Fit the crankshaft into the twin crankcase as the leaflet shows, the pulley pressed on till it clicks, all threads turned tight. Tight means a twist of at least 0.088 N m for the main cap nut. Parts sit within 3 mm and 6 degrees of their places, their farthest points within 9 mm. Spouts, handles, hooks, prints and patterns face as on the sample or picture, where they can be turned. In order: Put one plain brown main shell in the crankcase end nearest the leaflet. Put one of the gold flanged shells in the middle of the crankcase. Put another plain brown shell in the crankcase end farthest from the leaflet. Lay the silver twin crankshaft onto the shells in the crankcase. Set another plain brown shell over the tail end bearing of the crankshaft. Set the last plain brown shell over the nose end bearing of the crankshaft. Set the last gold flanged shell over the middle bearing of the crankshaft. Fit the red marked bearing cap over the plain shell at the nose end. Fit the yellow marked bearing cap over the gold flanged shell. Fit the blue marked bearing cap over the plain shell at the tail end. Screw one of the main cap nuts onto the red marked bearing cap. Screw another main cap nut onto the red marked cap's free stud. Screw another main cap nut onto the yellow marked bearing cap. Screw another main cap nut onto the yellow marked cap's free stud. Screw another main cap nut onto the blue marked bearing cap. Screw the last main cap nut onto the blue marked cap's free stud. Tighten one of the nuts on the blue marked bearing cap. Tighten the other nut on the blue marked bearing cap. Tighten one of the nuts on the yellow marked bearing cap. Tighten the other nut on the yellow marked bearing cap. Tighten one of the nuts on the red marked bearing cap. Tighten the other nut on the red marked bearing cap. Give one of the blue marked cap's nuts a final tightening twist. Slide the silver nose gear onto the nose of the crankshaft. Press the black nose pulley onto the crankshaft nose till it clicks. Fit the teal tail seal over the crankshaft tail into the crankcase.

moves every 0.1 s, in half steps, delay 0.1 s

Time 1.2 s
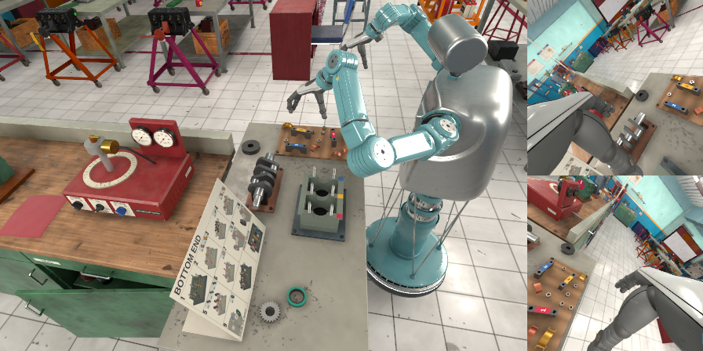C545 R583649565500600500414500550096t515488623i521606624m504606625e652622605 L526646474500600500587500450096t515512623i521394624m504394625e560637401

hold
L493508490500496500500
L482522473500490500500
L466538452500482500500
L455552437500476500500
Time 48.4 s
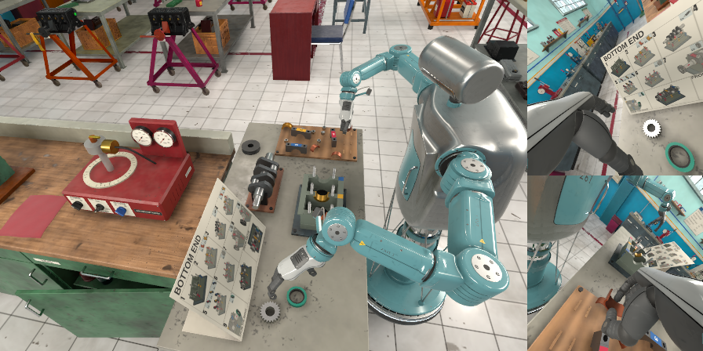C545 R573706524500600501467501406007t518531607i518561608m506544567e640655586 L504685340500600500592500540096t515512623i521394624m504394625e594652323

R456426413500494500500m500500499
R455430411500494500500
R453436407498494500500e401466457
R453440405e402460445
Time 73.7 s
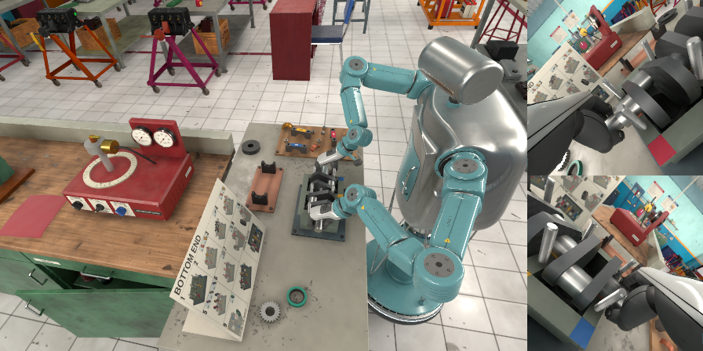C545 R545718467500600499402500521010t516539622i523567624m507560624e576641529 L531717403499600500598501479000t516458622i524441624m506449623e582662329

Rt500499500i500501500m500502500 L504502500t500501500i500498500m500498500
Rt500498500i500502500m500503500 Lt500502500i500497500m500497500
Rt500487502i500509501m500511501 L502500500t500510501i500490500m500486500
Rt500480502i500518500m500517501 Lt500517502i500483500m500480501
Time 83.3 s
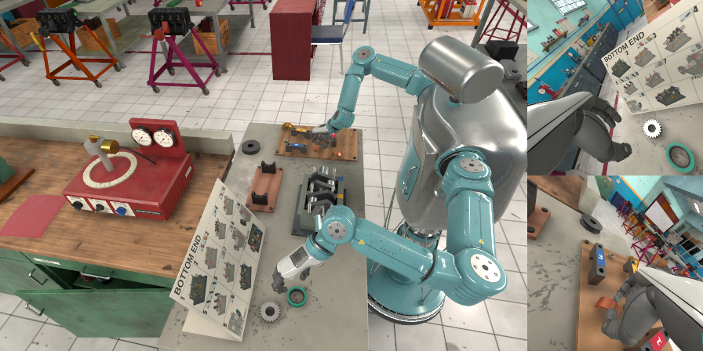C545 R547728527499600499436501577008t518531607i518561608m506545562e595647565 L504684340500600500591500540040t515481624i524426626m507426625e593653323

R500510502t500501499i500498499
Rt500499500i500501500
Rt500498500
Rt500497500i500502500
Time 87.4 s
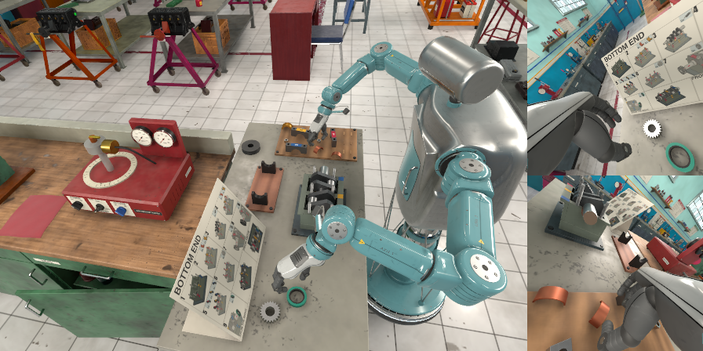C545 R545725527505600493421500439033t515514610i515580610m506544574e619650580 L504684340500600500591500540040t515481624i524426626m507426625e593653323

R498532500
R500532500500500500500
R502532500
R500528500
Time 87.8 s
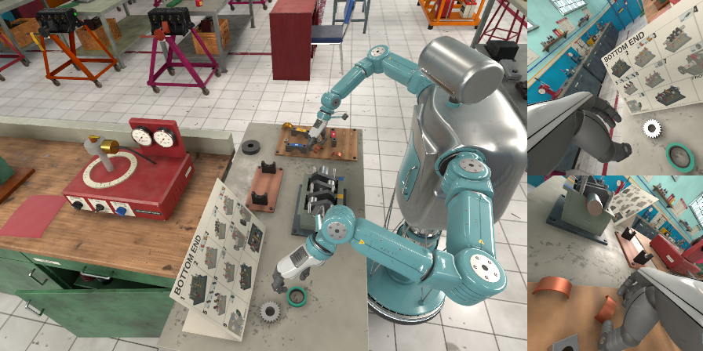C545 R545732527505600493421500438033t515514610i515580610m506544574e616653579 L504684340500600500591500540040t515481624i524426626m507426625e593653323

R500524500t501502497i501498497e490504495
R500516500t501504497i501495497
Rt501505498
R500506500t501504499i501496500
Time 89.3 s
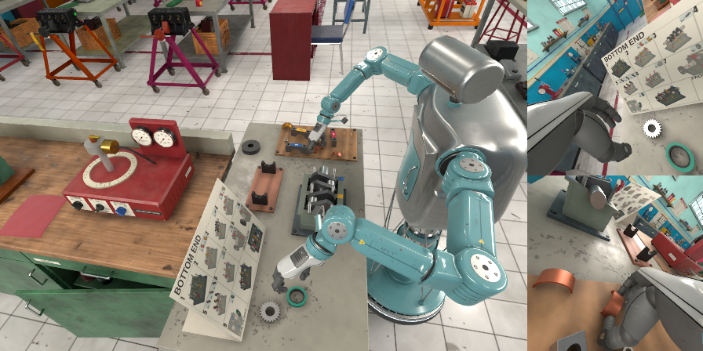C545 R545736527505600494421500438026t516519606i516575607m506544568e615654579 L504684340500600500591500540040t515481624i524426626m507426625e593653323

R500474500
R500448496m500500497
R499424492500502500500
R501400480500508500500e514452503
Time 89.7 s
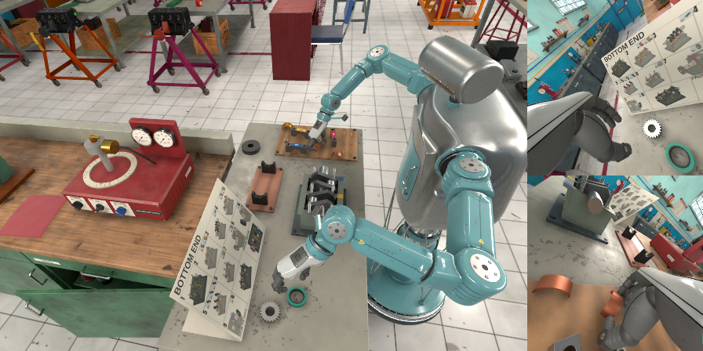C545 R545730527505600493421500439026t516519607i517575608m506544566e616652579 L504684340500600500591500540040t515481624i524426626m507426625e593653323

R500384468500514500500m500501498e508444497
R498384448500520500500e497440488
R497390432500526500500
R498404416502534500500
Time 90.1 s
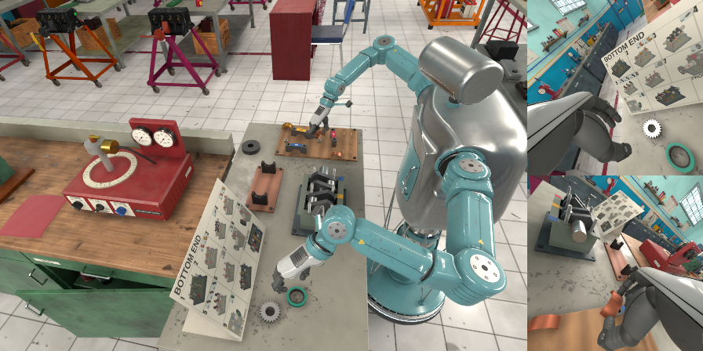C545 R545707520504600493416500446026t516519607i517575608m506545563e618641579 L504684340500600500591500540040t515481624i524426626m507426625e593653323

R497418402500540500500
R496436388500544500500e433428431
R495452380498548500500e421428407
R495474374498550500500e413438384
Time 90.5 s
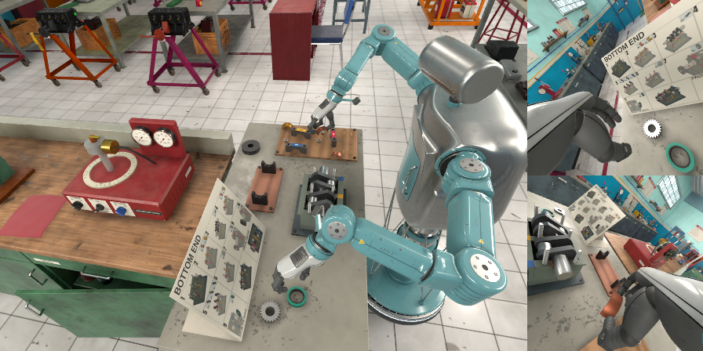C545 R544690500502600493404500471026t516519607i517575608m506545562e608627569 L504684340500600500591500540040t515481624i524426626m507426625e593653323

R495496372498552500500e412454366
R495526380498548500500e416480360
R496550396496542500500e428504369
R499560432496528500500
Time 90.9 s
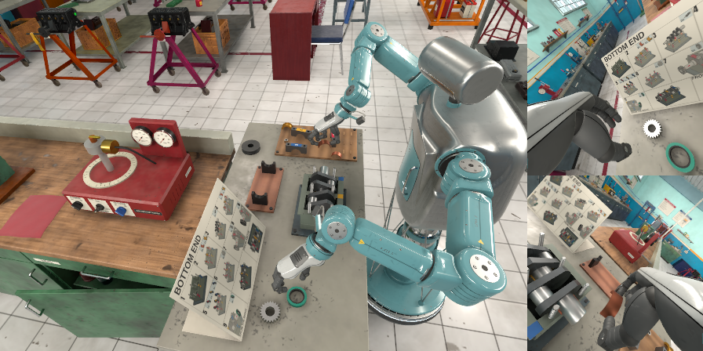C545 R543688474500600493400500507026t516519607i517575608m506545562e590617542 L504684340500600500591500540040t515481624i524426626m507426625e593653323

R500552468498514502500
R499530490
R502510498
hold
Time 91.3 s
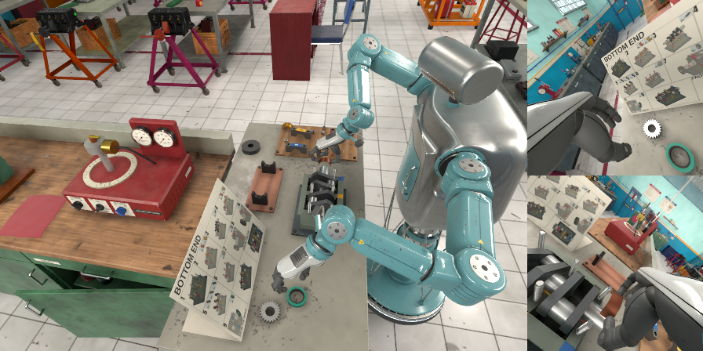C545 R543699464498600492402500521026t516519607i517575608m506545562e582621529 L504684340500600500591500540040t515481624i524426626m507426625e593653323

R500500500
hold
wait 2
R500510500494502500500
R500522498488502503500
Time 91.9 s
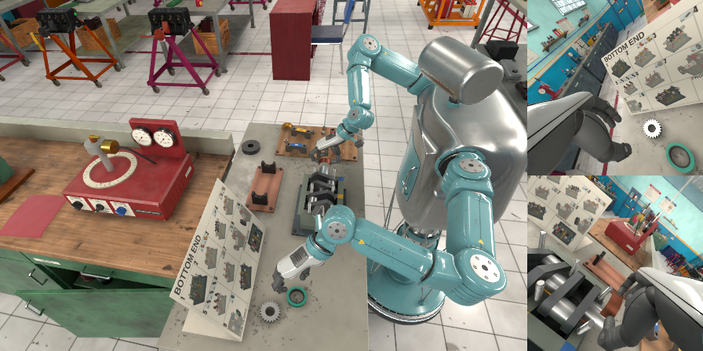C545 R543699464498600491402500521026t516519607i517575608m506545562e582621529 L504684340500600500591500540040t515481624i524426626m507426625e593653323

R500534498488502503500
R500540498
R500540496496500500500
R500534496
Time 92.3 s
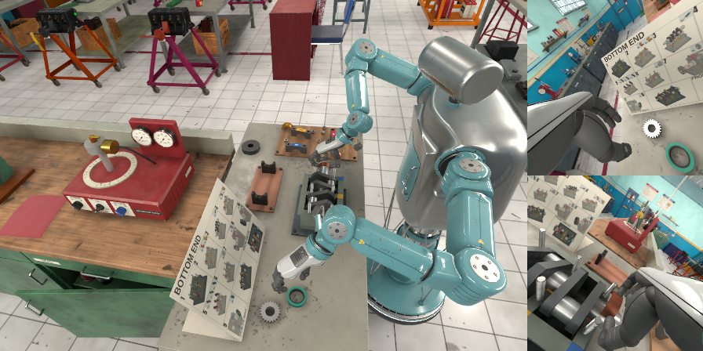C545 R543705463496599485402500522026t516519607i517575608m506545562e580626530 L504684340500600500591500540040t515481624i524426626m507426625e593653323

R500528500
R500522500
R500518500e492524501
R500518500t500504499i500496499e492528507 Le500504502
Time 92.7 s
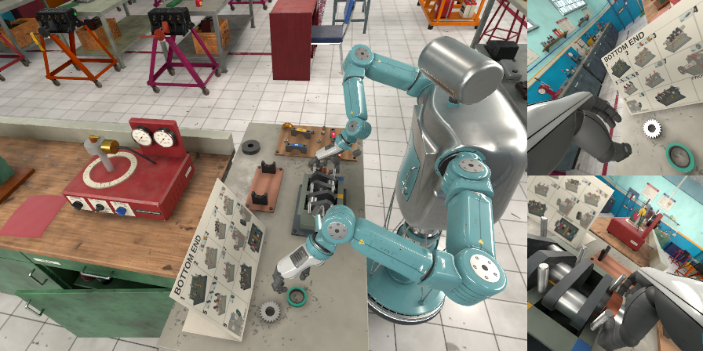C545 R542711463496599484402500522026t516519607i517575608m506545562e578631530 L504684340500600500591500540040t515481624i524426626m507426625e593653323

Rt500501500i500499500e496520504 Le502496498
R500502500t500499500i500501500
R500502500t499499500
Rt500498500i500502500
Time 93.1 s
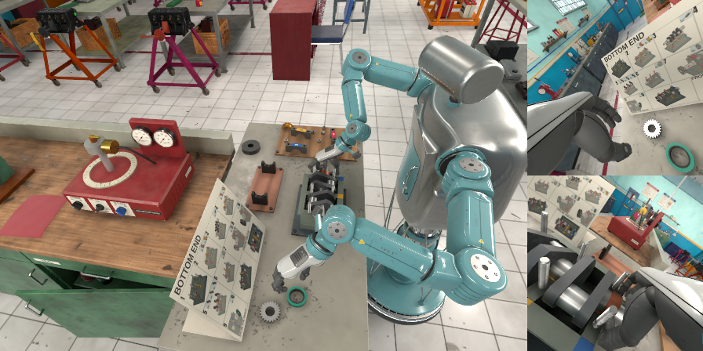C545 R542713463496599484402500522027t516518607i516575608m506545562e578635531 L504684340500600500591500540040t515481624i524426626m507426625e593653323

Rt500497501i500503500
Rt500496502i500504501
Rt499498501i499504501
hold
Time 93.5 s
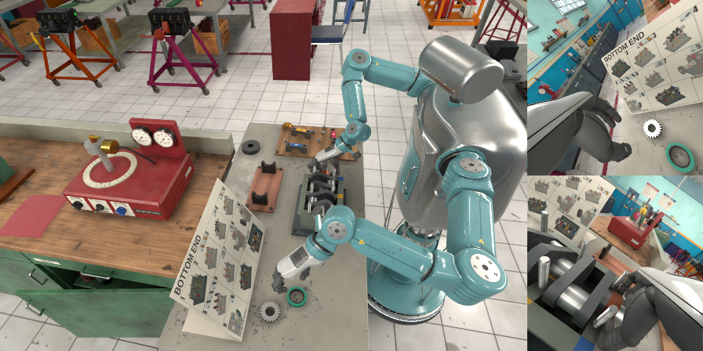C545 R542714463496599484402500522031t516516607i516578607m506545562e578635531 L504684340500600500591500540040t515481624i524426626m507426625e593653323

Rt500499501i499500500
Rt500499501i500499500
hold
Rt500499501
R500502502502500500500
R503502510504498500500
R503502516506498498500
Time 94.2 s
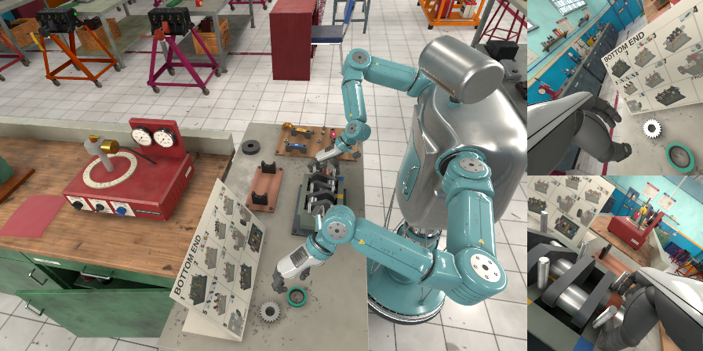C545 R542713463497599484402500522032t516515608i516579608m506545562e578635531 L504684340500600500591500540040t515481624i524426626m507426625e593653323

R501502514i500500501m500499502
R500500506m500499506
Rt500500499
Rt500502498i500497499m500499510
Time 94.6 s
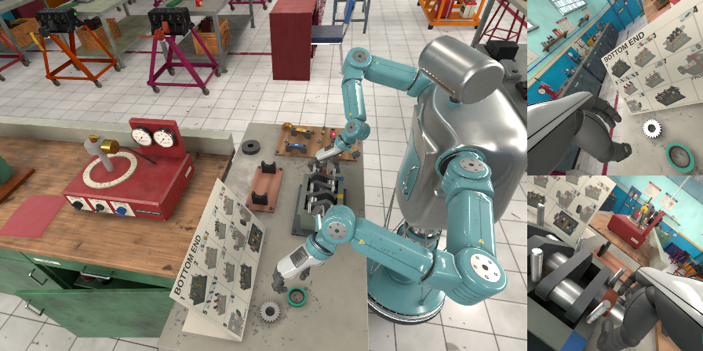C545 R543714466498599486402501521032t516514609i516579609m506544565e578634532 L504684340500600500591500540040t515481624i524426626m507426625e593653323

Rt501505498i501496499
Rm500500506
Rt500501500i500500499
Rt500504499i500496498m500501501
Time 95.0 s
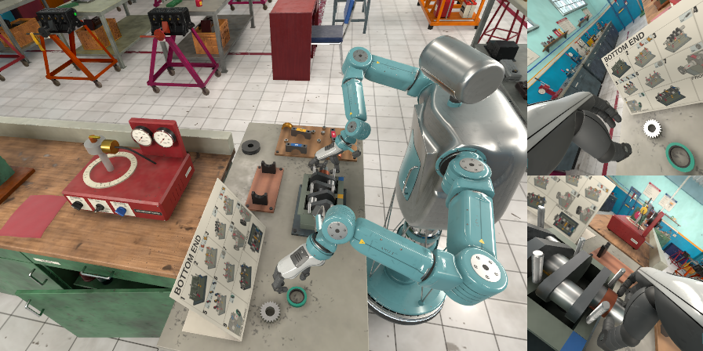C545 R543713466497599486402500521026t516518607i516576608m506543571e578634532 L504684340500600500591500540040t515481624i524426626m507426625e593653323

Rt500506499i501494498m500501498
R500506500m500500497
R500504496t501498500i500502501m500500503
R497504492m500501504
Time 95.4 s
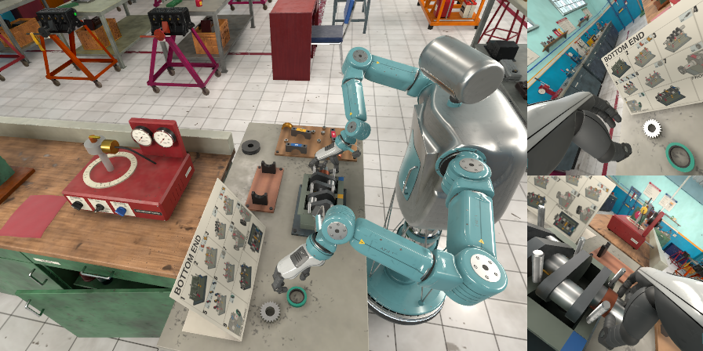C545 R543713465498599487402500521022t516521606i517572606m507544569e578634532 L504684340500600500591500540040t515481624i524426626m507426625e593653323

R497504488i499503501m499502506
R497504488m499500505
R499506490m499501505
Rm500500505
